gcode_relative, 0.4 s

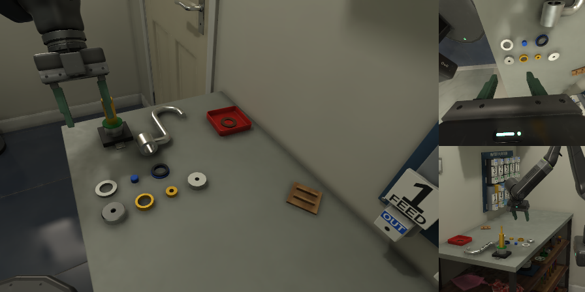R 467 -69 177, -14 -48 -87, 96 -29 0, 61. Base. Camera 324 -521 481, 58 48 -66, 68 -73 7

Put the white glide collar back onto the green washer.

G91 G1 X-19.8 Y-28.6 Z-77.4
